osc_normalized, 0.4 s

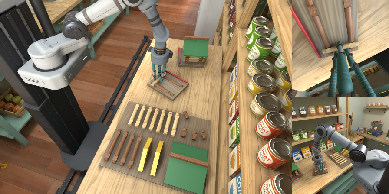R 493 302 37, 0 1 -100, 12 -99 0, 30. Base. Camera 668 -496 814, -20 61 -76, 95 30 -1

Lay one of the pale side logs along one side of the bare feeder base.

[0.000, 0.000, 0.000, 0.000, 0.000, 0.000, 0.30, 0.000, 0.000, 0.000]
